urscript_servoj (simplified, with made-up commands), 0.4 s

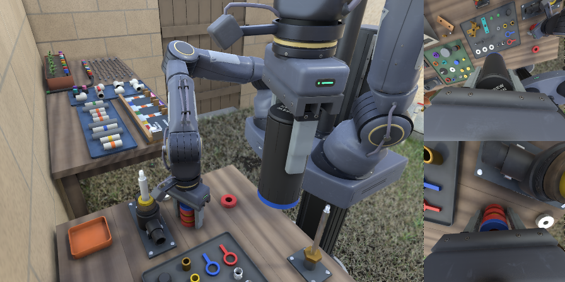R joints 0 75 43 79 -71 68 -138, 502 35 14, 0 0 -100, 42 -91 0, 58. L joints -40 23 -54 73 -2 89 146, 469 294 371, 0 0 -100, -38 -93 0, 57. Torso joints 575. Base. Camera 694 496 556, -42 -74 -52, -87 49 0
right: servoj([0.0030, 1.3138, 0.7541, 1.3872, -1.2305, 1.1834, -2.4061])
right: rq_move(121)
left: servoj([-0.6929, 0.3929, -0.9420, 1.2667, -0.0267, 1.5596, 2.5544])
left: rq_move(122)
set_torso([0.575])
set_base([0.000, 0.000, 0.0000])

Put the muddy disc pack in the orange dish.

right: servoj([-0.0098, 1.2285, 0.7949, 1.3993, -1.1649, 1.2464, -2.4242])
left: rq_move(145)
set_base([0.000, 0.000, -0.0002])
